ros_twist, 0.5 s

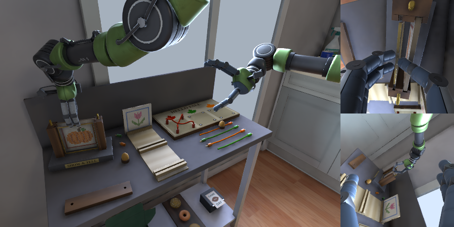R 380 200 297, -8 100 -1, 47 5 88, 126, tips 0 -75 146, 12 74 147, -12 74 147. L 511 658 161, -12 0 -99, 99 1 -12, 4, tips 0 10 144, 12 -11 146, -12 -12 146. Base. Camera -149 507 518, 84 -25 -48, -29 -96 1

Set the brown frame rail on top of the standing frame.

right_twist: {linear: {x: 0.000, y: 0.000, z: 0.000}, angular: {x: 0.00, y: 0.00, z: 0.00}}
right_gripper: {position: 0.126}
right_thumb: {thumb_x: 0.000, thumb_y: 0.000, thumb_z: 0.000}
right_index: {index_x: 0.000, index_y: 0.000, index_z: 0.000}
right_middle: {middle_x: 0.000, middle_y: 0.000, middle_z: 0.000}
left_twist: {linear: {x: -0.044, y: -0.013, z: 0.066}, angular: {x: -0.01, y: -0.05, z: 0.03}}
left_gripper: {position: 0.018}
left_thumb: {thumb_x: 0.000, thumb_y: 0.021, thumb_z: 0.002}
left_index: {index_x: 0.000, index_y: -0.018, index_z: 0.000}
left_middle: {middle_x: 0.000, middle_y: -0.016, middle_z: 0.000}
cmd_vel: {linear: {x: 0.000, y: 0.000}, angular: {z: 0.000}}
